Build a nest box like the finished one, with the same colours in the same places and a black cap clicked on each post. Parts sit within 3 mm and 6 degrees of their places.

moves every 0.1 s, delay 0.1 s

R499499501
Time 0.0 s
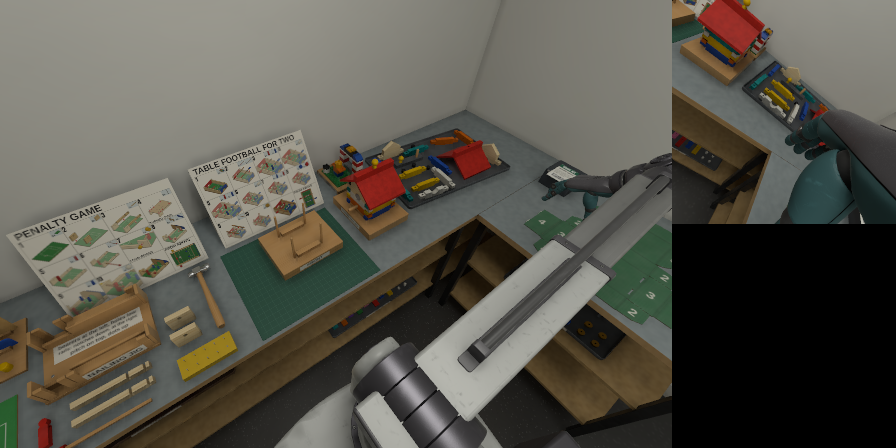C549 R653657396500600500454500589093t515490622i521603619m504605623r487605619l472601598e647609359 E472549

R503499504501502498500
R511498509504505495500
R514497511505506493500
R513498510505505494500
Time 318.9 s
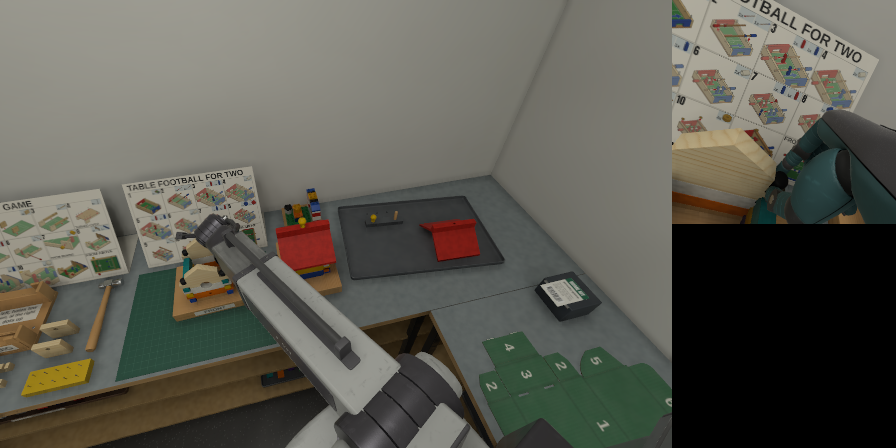C546 R406691410479598504497495600000t515534622i517561622m507532578r491529571l484530561e438640363 E464546

Rm500499496r500500496
Rm500500497r500500496l500501499
R500502501
R500503501t501509497i500491498m500500499
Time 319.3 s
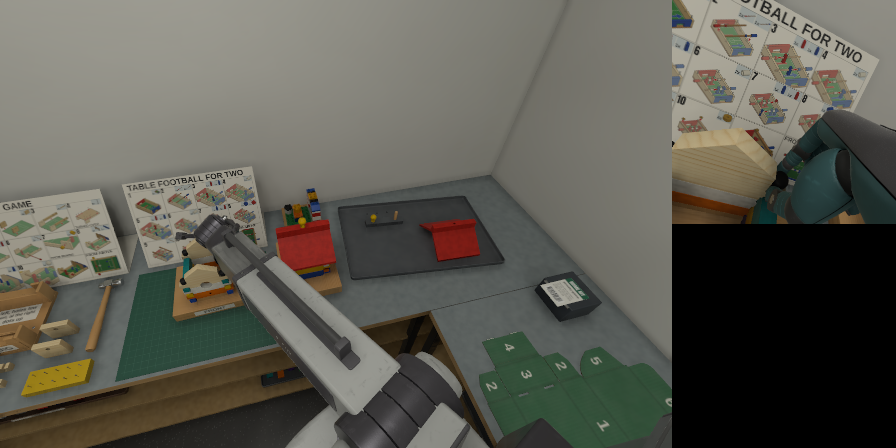C546 R405691410479598504497495600000t515535622i517561622m507531573r492529567l483530558e437640362 E464546

Rt500503499i500497499m500500501r500499500l500500501
Rt500499500i501500500r500500501
Ri501500500
Rt500499500i500501500
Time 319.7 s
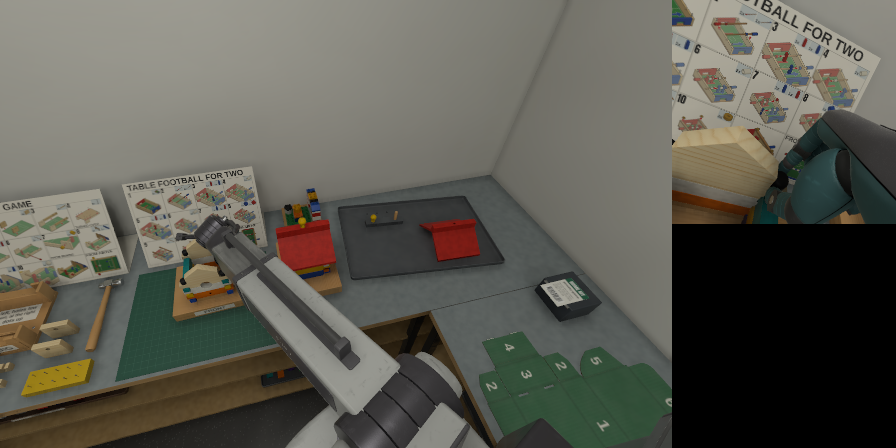C546 R405692410479598504497495600000t515533622i517563622m507532573r492528567l483531558e437641363 E464546

Rt500499500
Rt500497500i499503501
Rt500496500i500504501
Rt500496500m500500502r500500501l500500501
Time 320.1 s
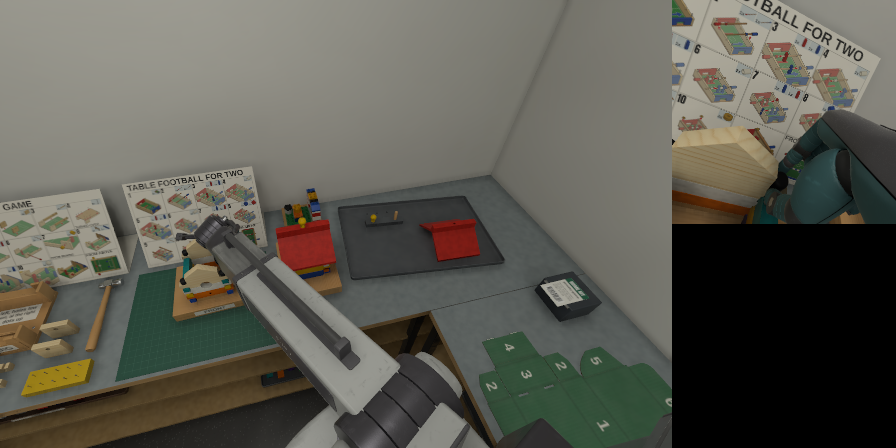C546 R405692410479598504497495600002t515531622i516565623m507532574r492528567l483531558e437641363 E464546

Rt500497500m500502505r500501505l499501504
Ri499500500m500502506r500502505l500501507
Ri499500500m499503509r500502507l500501507
Rt500499500m499503508r500502506l500501507
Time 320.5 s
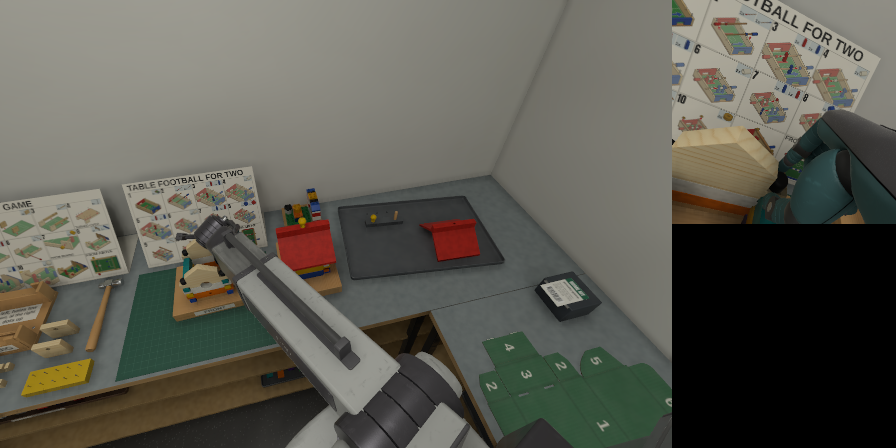C546 R405692410479598504497495600008t515528622i516568623m507533579r492530572l482531563e437641363 E464546

Rr500501503l499501504
Rm500502503r500501502l500501505
Rm500501502
Rl500500502
R501499501l500500501
R501494501
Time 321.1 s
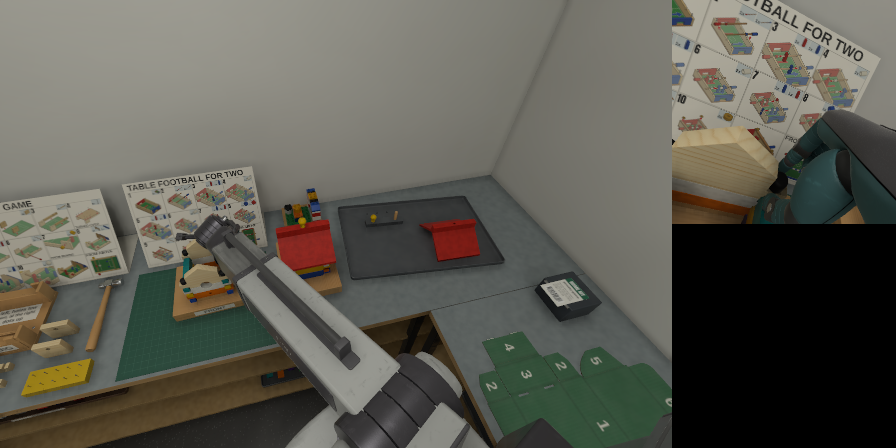C546 R405692410479598504497495600010t515527622i515568623m506536587r492532578l482532570e437641363 E464546

R500489501
R500488503
R500490507
R501494511
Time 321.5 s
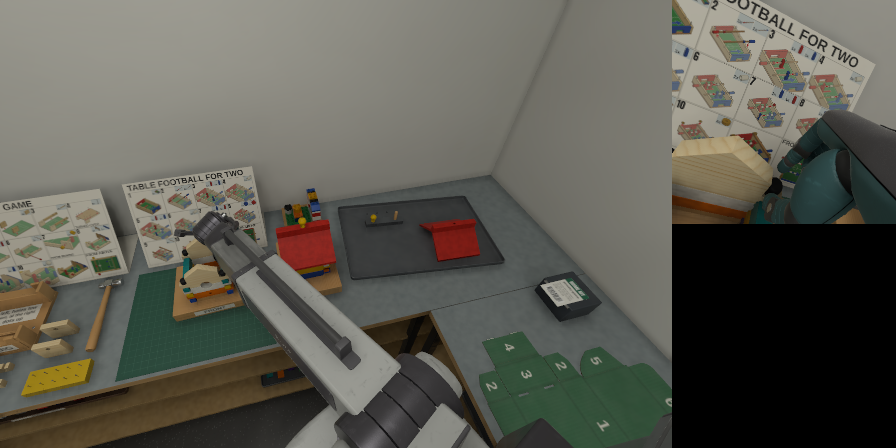C546 R406688411479598504497495600010t515527622i515568623m506536587r492532578l482532570e437638363 E464546

R501499513
R500501511
R500503507
R501507504
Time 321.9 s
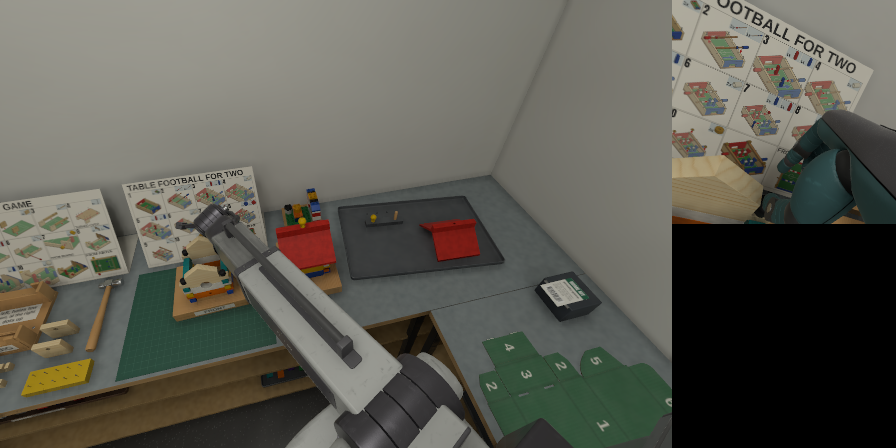C546 R405687415479598504497495600010t515527622i515568623m506536587r492532578l482532570e437637367 E464546

R501510502
R500512501
R499514501t500498501
R499514502
